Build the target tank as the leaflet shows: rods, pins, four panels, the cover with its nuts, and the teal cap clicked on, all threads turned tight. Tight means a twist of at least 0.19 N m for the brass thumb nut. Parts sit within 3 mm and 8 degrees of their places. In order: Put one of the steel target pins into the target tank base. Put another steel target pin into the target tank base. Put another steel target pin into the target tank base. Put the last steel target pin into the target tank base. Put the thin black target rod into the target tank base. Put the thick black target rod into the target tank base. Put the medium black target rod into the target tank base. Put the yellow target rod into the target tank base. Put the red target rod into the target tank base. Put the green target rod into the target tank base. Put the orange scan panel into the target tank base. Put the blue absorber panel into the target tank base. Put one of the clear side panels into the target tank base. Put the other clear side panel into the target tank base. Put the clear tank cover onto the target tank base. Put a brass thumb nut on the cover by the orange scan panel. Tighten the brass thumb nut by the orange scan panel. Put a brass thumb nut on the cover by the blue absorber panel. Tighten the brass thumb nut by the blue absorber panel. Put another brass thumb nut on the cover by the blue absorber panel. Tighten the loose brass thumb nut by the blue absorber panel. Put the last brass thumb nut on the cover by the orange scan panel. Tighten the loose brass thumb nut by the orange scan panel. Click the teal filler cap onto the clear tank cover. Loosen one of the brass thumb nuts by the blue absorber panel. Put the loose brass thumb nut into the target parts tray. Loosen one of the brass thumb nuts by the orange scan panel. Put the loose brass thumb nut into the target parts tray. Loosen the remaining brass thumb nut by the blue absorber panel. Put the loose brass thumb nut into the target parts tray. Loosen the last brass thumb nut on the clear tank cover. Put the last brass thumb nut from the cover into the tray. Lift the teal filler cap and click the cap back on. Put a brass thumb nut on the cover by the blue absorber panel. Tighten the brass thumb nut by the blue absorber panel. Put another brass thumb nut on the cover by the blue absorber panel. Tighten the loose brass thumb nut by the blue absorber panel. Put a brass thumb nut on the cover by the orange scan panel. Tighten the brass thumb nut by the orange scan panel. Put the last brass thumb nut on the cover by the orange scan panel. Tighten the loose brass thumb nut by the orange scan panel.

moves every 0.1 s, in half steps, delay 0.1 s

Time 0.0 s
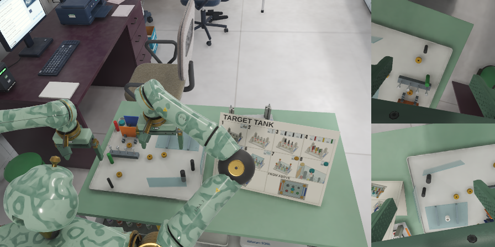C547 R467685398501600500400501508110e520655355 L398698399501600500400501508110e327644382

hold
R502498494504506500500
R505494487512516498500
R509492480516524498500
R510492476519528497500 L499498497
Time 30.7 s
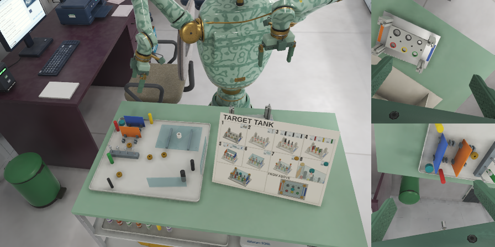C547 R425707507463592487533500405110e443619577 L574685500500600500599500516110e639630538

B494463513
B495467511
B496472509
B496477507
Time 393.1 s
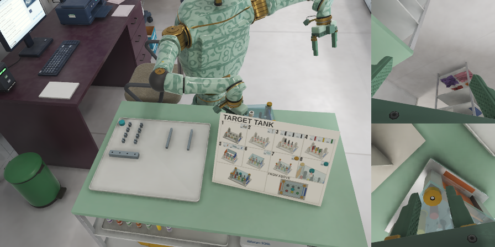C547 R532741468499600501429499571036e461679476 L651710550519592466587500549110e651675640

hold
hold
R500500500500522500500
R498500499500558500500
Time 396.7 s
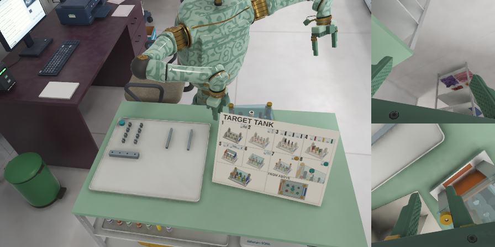C547 R516733474500600499550501587036e445666482 L651710550519592466587500549110e651675640

hold
B501501496
B502503482
B504506463
B507509449
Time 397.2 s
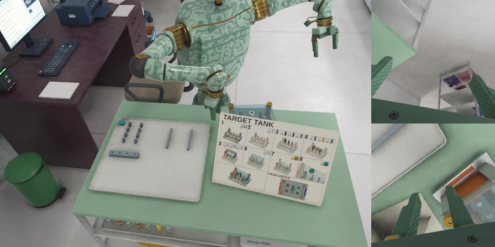C547 R513733475500600499553501585036e443666483 L650710545517592465589501546110e652675637

B508510444
B507510446
B506508456
B503505473
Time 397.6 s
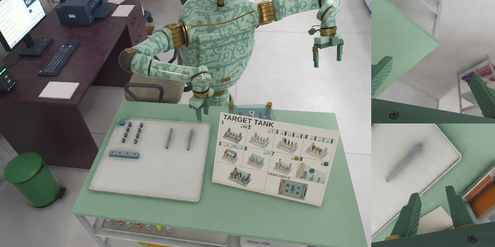C547 R498734476500600499566501575036e431666495 L645710523512592463595500531110e662675614

hold
hold
hold
hold
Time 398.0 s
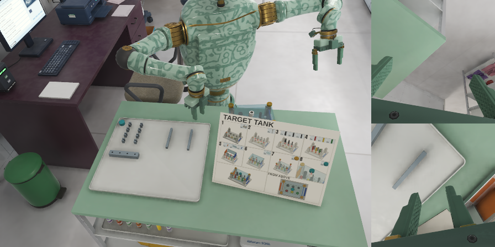C547 R495733476500600499568501573036e428666500 L644710520511592463596500528110e664675607

R485502504500498500500
R467506510500494500500
R441510516500490500500
R422514521500486500500
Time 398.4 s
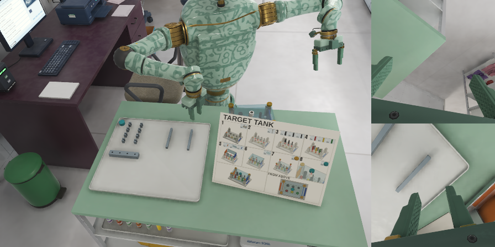C547 R491734478500600499566501575036e425667501 L644710520510592462596500528110e664675607

R407516524500484500500
R399518527499482502500
R397520528499482502500
R399520529500482500500
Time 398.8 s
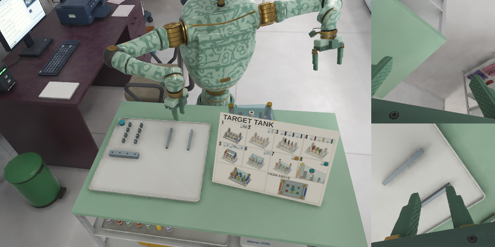C547 R470738483500600499556501583036e409674515 L644710520510592462596501528110e664675607

R398518526499482502500
R398518526501482503500
R398518526501482503500
R395520527499482502500
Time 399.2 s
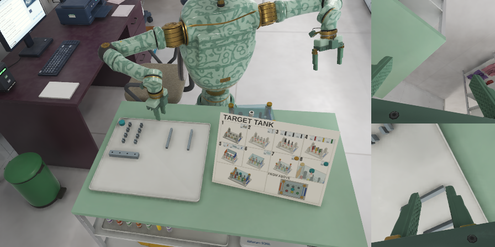C547 R449742489501600500544500590036e397682536 L644710520510592462596501528110e664675607

R395518527499484502500e483538597
R397518528499484502500e490536589
R398520526499482502500e499536580
R397520528501482503500e502530572
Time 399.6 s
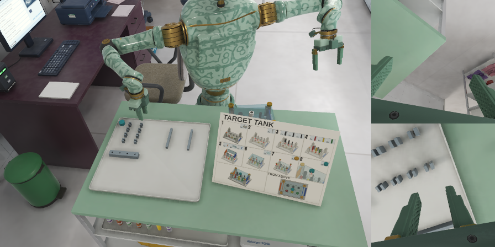C547 R427746495501600499532500595036e392689557 L644710520510592462596501528110e664675607

R399518527501482503500e506530563
R400518525501482503500e508530553
R415522520499486502500
R434528517499488502500
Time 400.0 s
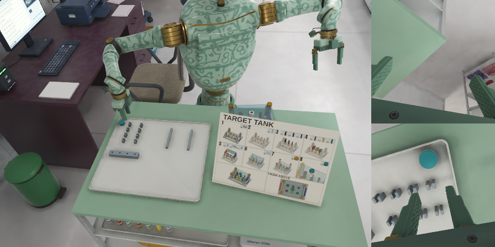C547 R406751500501600500519500598036e393696571 L644710520510592463596500528110e664675607

R459530509499492502500
R481530505499496502500
R494518499
hold
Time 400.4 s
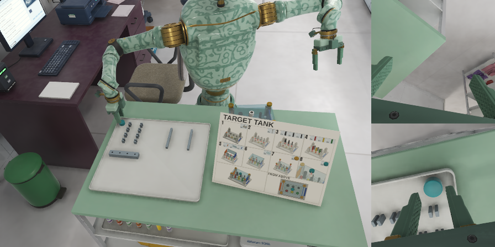C547 R398757502500600500514500599036e395699575 L644710520511592462596500528110e664675607

hold
hold
R502518501e503512497
R502534501e504516500
R499532502e504516500
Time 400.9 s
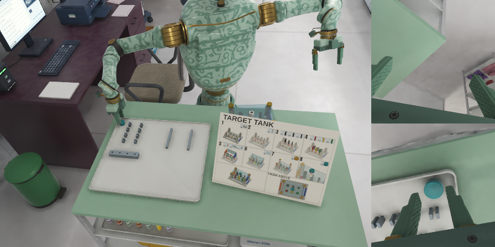C547 R398759502500600500514500599036e395701575 L644710520511592462596500528110e664675607

R499522502
R500512500
hold
hold
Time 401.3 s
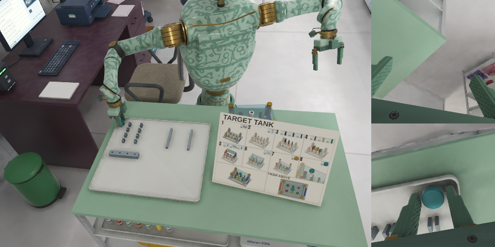C547 R398764502500600500514500599036e396703575 L644710520511592463596500528110e664675607

R502500501500500500464
hold
hold
hold
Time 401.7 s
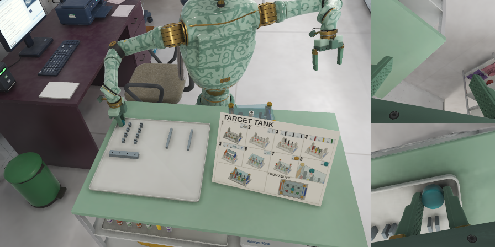C547 R398764502500600500514500599029e396703574 L644710520511592462596500528110e664675607

R499496502
R499482502
R500464500
R500438500e494476499
R499414502e493470497
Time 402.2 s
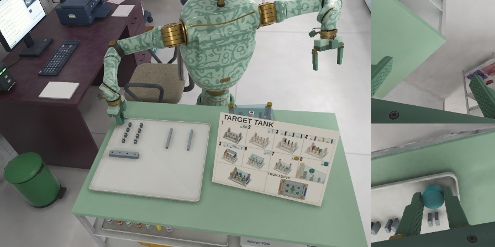C547 R398760502500600500514500599029e395701575 L644710520511592462596500528110e664675607

R501400503e492464494
R504398502e491460492
R522402499e489456485
R544416495e492456479 Le498500499
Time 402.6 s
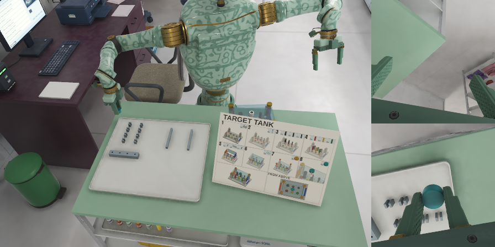C547 R399740502500600499514501599029e394694575 L644710520511592462596500528110e664675607

R569446490502498501500e493464471
R592476489e495474461
R603492487e496480453
R610498486e498484438
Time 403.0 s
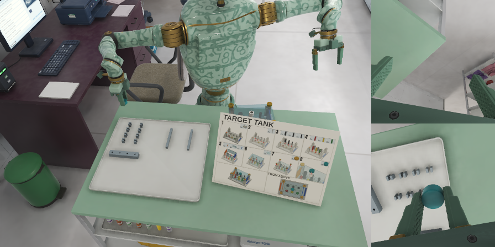C547 R412728500499600499513501599029e392686569 L644710520511592463596500528110e664675607

R613500485e502484429
R612500487501500498500e505484422
R612500487
R613500485
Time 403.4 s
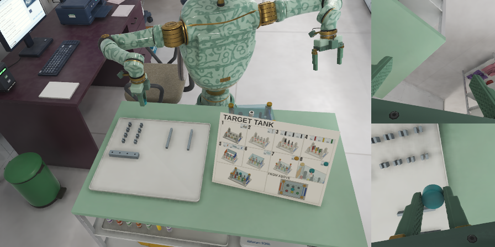C547 R436728497498600500513501599029e392683554 L643710520511592463596500528110e664675607

R613500485
R612500487
R610498486501500498500
R612498487
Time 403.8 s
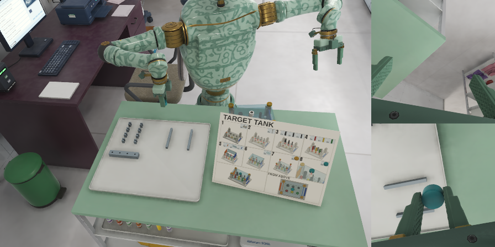C547 R459728494498600500513501599029e399679531 L644710520511592463596500528110e664675607

R612500487e569482399
R612500487
R610498486
R610498486
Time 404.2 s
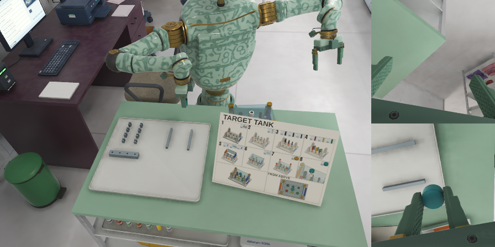C547 R483728491498600500513500599029e414676509 L644710520511592462596500528110e663674607

R613498485
R613498485
R612498487
R610498486501500498500
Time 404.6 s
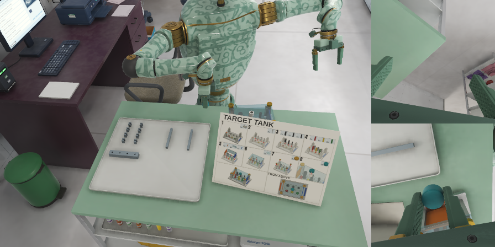C547 R507728488498600500513500599029e436673494 L644710520511592463596500528110e663675607

R611500484
R613500485
R613500485
R610498486
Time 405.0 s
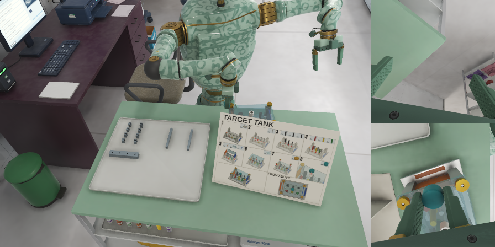C547 R530728485498600501513500599029e459672487 L644710520511592463596500528110e663675607

R594498488
R578500490
R551508492
R530514495
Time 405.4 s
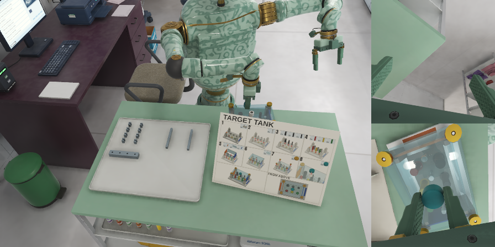C547 R551728482498600500513500599029e480672487 L644710520511592463596500528110e663675607

R512510497
hold
hold
hold
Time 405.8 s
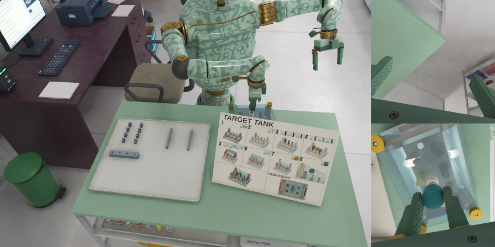C547 R555730481498600500513501599029e484673487 L644710520511592463596500528110e663675607

R500512500e501516498
R498526499
R498532499
R498528499
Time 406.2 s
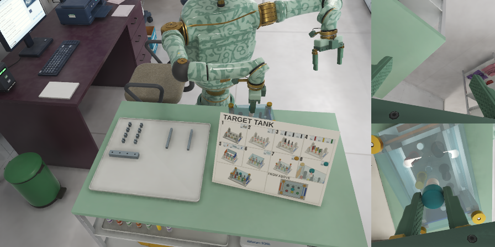C547 R555733481498600500513501599029e483676487 L644710520511592463596500528110e664675607

R499522502
R499514502498500499500
R497508501
hold
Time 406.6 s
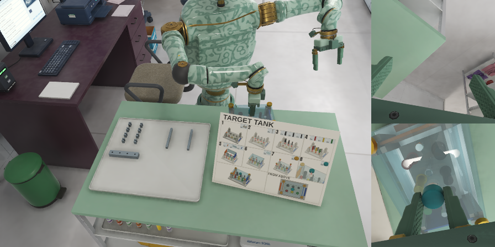C547 R555738481499600499513501599029e483679487 L644710520511592462596500528110e664675607

hold
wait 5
R498504499
R498508499
R498512499
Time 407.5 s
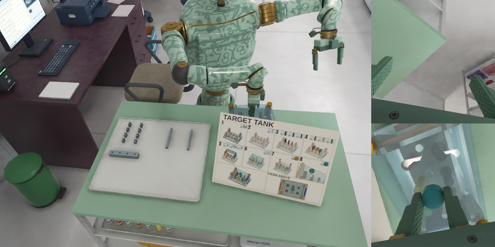C547 R555739481499600499513501599029e483680486 L644710520511592462596500528110e664675607

R498512499
R498512499
R498514499
R496514498
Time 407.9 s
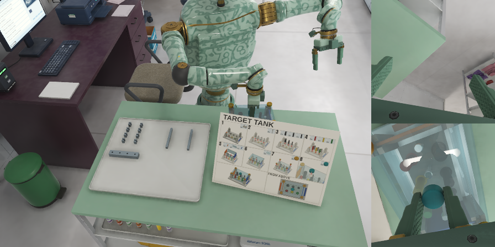C547 R555740481499600499513501599029e483681486 L644710520511592462596500528110e664675607

hold
R496508498
R498502499
R498498499
R498494499
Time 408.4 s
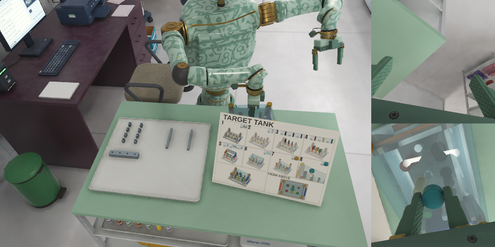C547 R555740481499600499513501599029e483681486 L644710520510592463596500528110e664675607

R498492499
hold
hold
R498492499500500500515
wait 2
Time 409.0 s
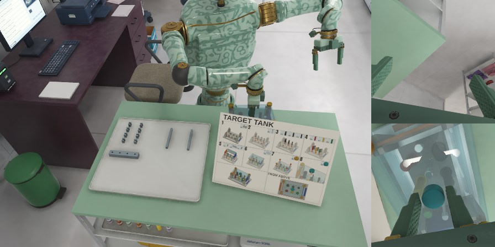C547 R555739481499600499514501599044e483681486 L644710520511592462596500528110e664675607

hold
R499492502
R499480502
R499460502500500500526
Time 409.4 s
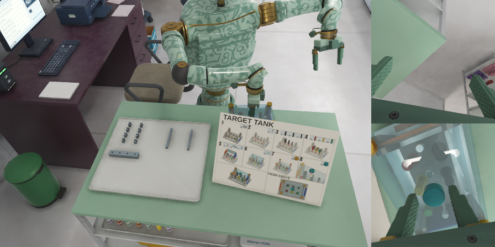C547 R554738481499600499513501599044e483680486 L644710520510592463596500528110e664675607

R498440504
R497426512
R492424523
R490428535
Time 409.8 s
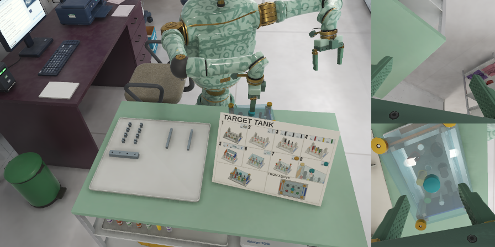C547 R554725483499600499514501599070e482672487 L644710520511592463596500528110e664675607

R487438547
R487454547
R489470537
R493484521
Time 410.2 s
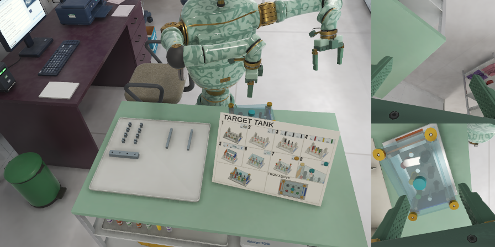C547 R552713491499600499514502599070e480661489 L644710520510592462596500528110e664675607

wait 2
R499500502
hold
R503502497
R512508488500504500500
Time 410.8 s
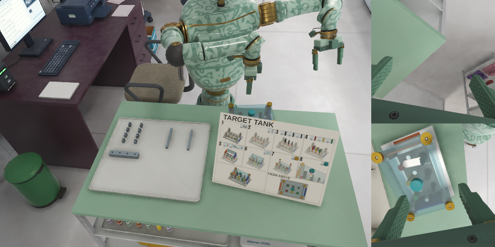C547 R551712493499600499514501599070e479659489 L644710520511592463596500528110e664675607

R524520473500510500468
R538532457500516500500
R549540447501518498500
R554544440501522498500
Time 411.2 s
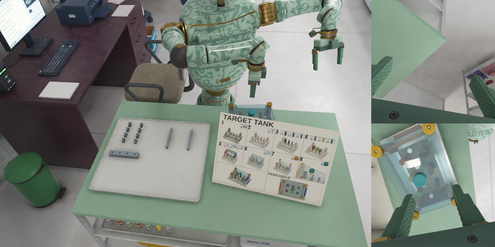C547 R556716488498600500520501598038e484662489 L644710520511592463596500528110e664675607

R555546438501522498500
R557546437499522497500
R554544440499522497500
R548540449499520497500
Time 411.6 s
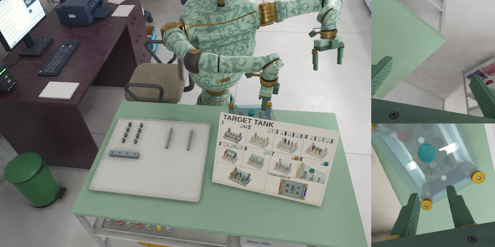C547 R568726475499600501535500593038e498670491 L644710520511592463596500528110e664675607

R534534462496516498500
R520530478496510498500
R508520491498530499500
R503508497498572499500
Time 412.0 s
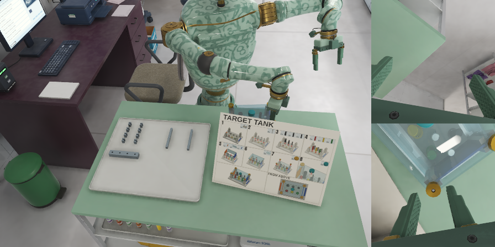C547 R575733466499600501546500589038e510677496 L644710520511592463596500528110e664675607

R500502500500598500500
R500498500501602498500
R500498500502596501500
R499500502502582501500
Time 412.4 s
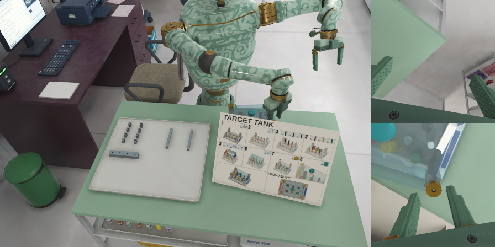C547 R576735466500600500590500544038e510676497 L644710520511592462596500528110e664675607

R499498502500566500500
R500498500500548500500
R498498499500530500500
hold
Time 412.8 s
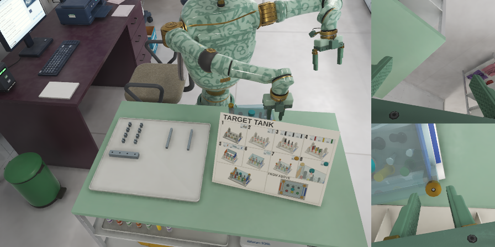C547 R576735466500600500600500495038e511674497 L644710520511592463596500528110e664675607

R499500502
hold
hold
R500508500
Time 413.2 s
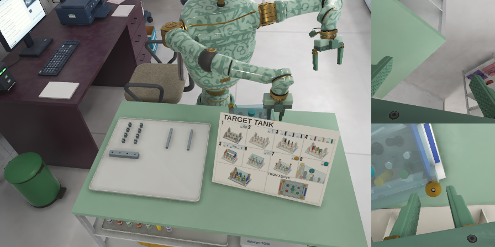C547 R576735466500600500599500489038e510674497 L644710520511592463596500528110e664675607

R499518502499500502500
R501522503
R501520503
R499516502
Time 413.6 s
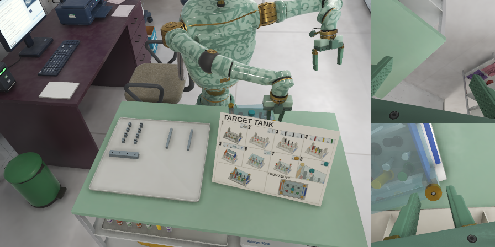C547 R576738466499600499599501489038e511676497 L644710520511592463596500528110e664675607

R497514501
R500508500
hold
hold
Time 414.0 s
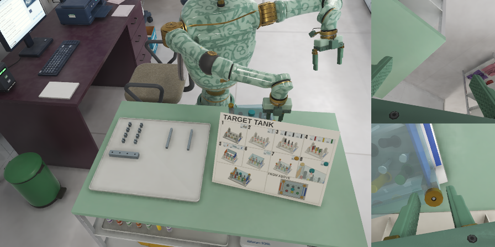C547 R576741466499600499599501490038e511677497 L644710520511592463596500528110e664675607

R499500502500500500462
hold
hold
hold
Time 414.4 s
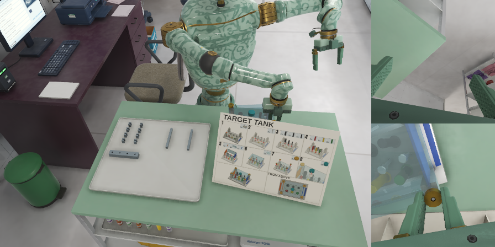C547 R576741466499600499599501490022e511677497 L644710520511592462596500528110e664675607

R500498500500492500500
R500498500500454500500
R499498502500412500500e498504499
R499498502500392500500
